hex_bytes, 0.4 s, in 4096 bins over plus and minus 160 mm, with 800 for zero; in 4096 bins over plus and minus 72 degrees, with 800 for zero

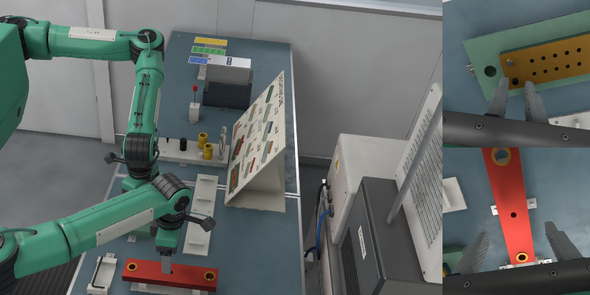R -57 936 717, 0 100 -1, -9 -1 -100, 78. L -155 994 940, 1 100 1, 48 -1 88, 22. Base. Camera 1070, 5 63 77, 100 -7 0

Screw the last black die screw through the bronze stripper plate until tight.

8008008008008008004AA8A79DF704801804404CDB800800800
